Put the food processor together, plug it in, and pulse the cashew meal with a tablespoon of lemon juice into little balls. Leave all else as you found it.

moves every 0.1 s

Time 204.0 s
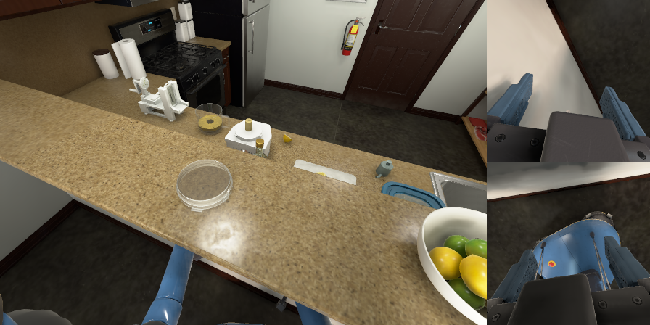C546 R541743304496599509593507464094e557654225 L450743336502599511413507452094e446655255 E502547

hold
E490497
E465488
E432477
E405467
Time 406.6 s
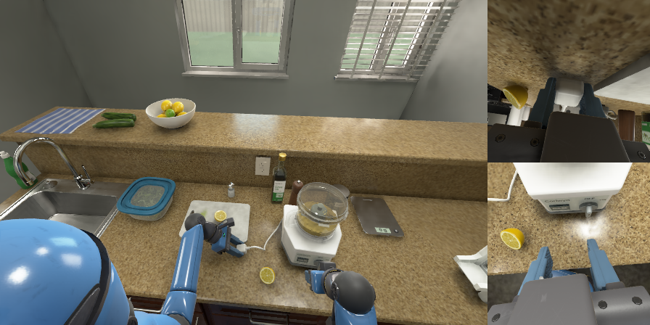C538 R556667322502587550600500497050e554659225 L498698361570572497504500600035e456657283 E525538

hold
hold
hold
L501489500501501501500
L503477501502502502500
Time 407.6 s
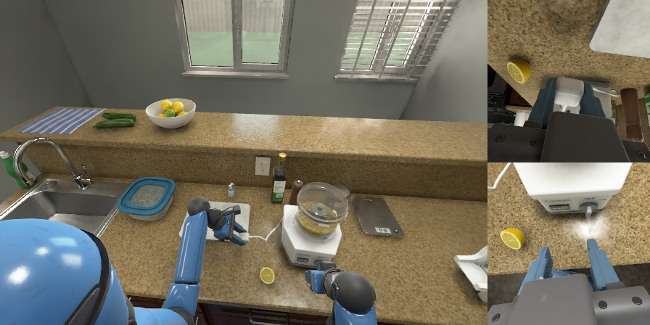C538 R556667322502587550600500497050e554659225 L501680363564577499510492599035e458656286 E525538

L507473514514510512500
L507474515515511514500
L506474516516511514500
L506474516517511514500
L507474516517511514500
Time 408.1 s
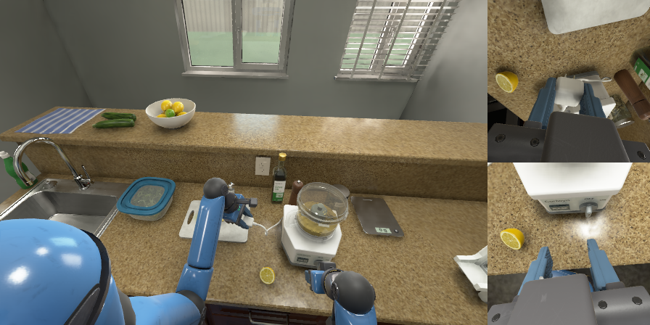C538 R556667322502587550600500497050e554659225 L505664372541590516537468587035e463653295 E525538

L507474516516510514500
L506474517516510514500
L507474517516511514500
L507474517516511514500
L506476517517511514500
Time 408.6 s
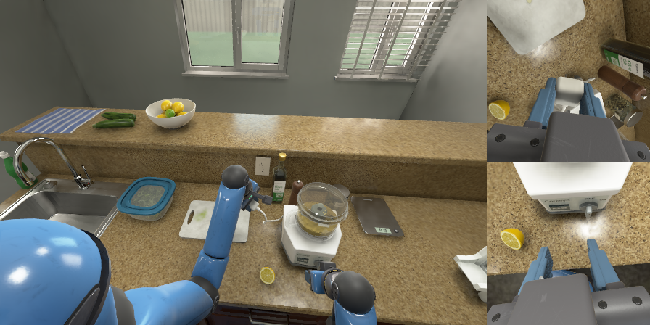C538 R556667322502587550600500497050e554659225 L509650382522590538564458564035e471649302 E525538

L505480518517511514500
L504485518517510514500
L503488519517510514500
L502490519516511514500
L502491519516511514500
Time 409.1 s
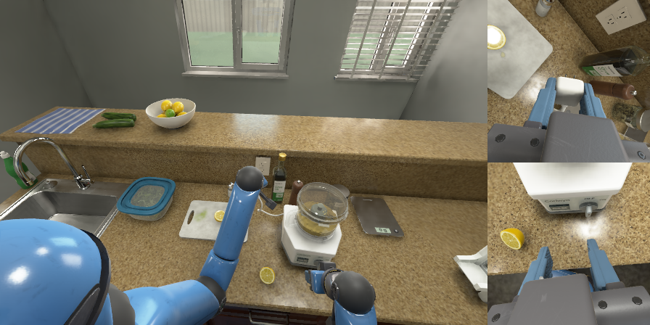C538 R556667322502587550600500497050e554659225 L511642393509578562586463535035e476648302 E525538

L503490518517510514500
L504489518517510514500
L504490518517511514500
L504491519517511514500
L505495523515510512500
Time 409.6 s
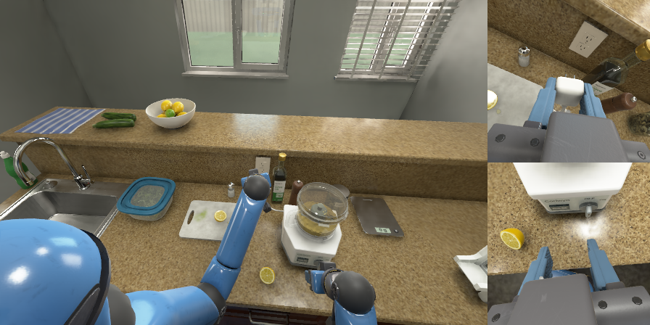C538 R556667322502587550600500497050e554659225 L513637404505557582598482506035e476650298 E525538

L505501527513509511500
L505506529511507509500
L505509528509505506500
L505512527507504505500
L505513526506504505500
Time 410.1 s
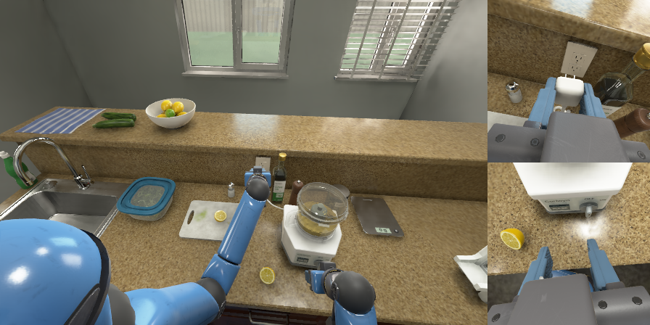C538 R556667322502587550600500497050e554659225 L516642419508542590600497493035e476649301 E525538

L504515523504503503500
L504517520503501501500
L503518518
L503519516500500500500
L503520516
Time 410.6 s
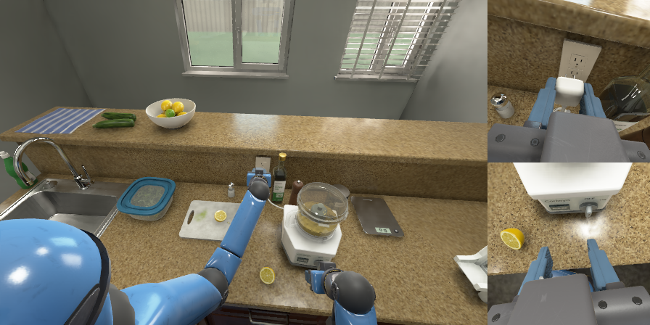C538 R556667322502587550600500497050e554659225 L519652430508539592600500491035e478646306 E525538

L503520516
L504519515
L504518515
L504515514
L505512512
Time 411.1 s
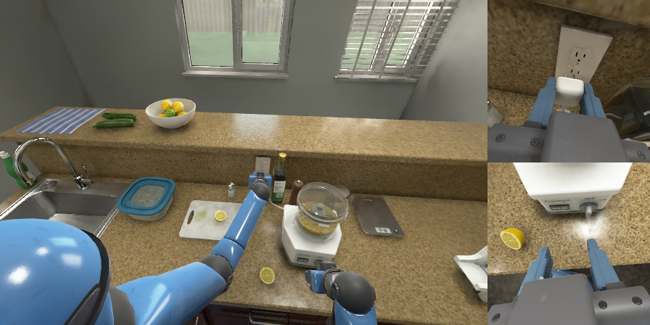C538 R556667322502587550600500497050e554659225 L521663439508539591600500491035e480641312 E525538

L505510512
L505509512
L505509512
L505509511
L503505507
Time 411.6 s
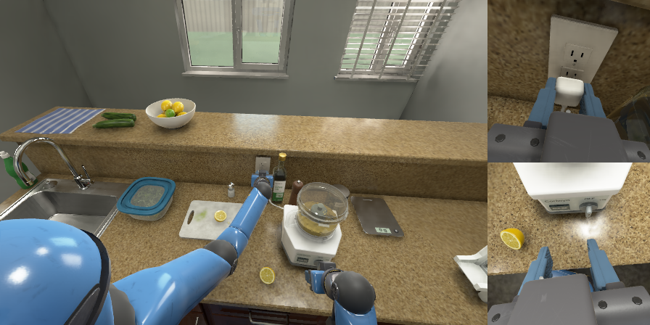C538 R556667322502587550600500497050e554659225 L524668445508540591600500491035e483634320 E525538

hold
hold
L500499499501500500500
hold
hold
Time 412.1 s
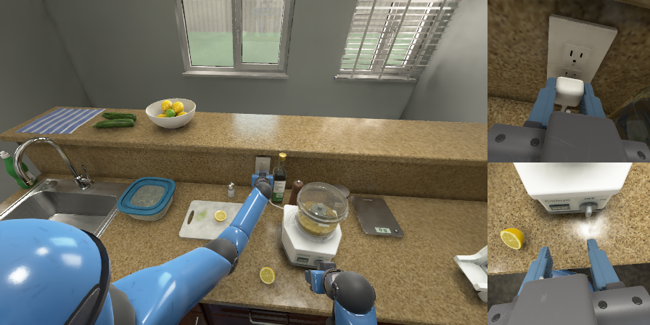C538 R556667322502586550600500497050e554659225 L524668445509539592600500491035e484634320 E525538

hold
hold
hold
hold
L500499501
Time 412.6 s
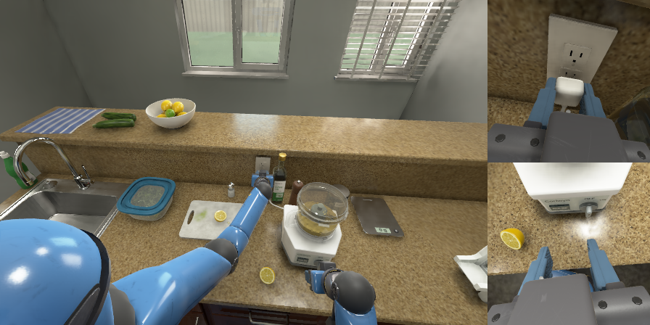C538 R556667322502587550600500497050e554659225 L524668445509539592600500491035e484634320 E525538

L501499504
L501499508
L501499510
L501499510
L501499509
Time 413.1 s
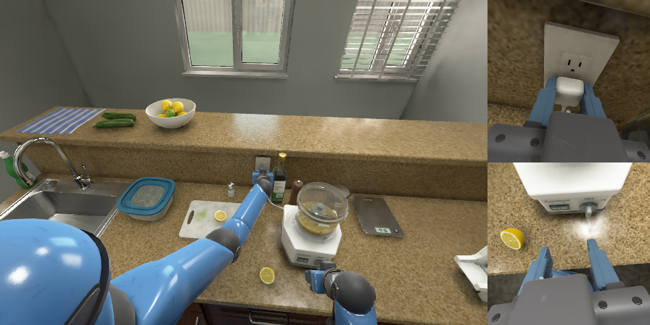C538 R556667322502587550600500497050e554659225 L525668450509539592600500491035e485629325 E525538

L501499509
L501499511
L501499513
L501499514
hold
